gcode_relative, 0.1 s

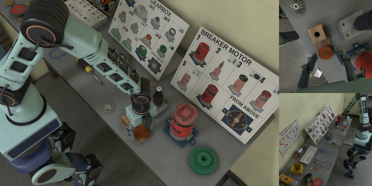R 324 -312 45, 0 0 -100, 98 -18 0, 72. Base. Camera 16 -643 1005, 37 41 -84, 74 -67 0

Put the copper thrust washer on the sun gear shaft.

G91 G1 X-0.1 Y-0.1 Z-0.3 A0.0 B0.0 C-0.5 S32.4
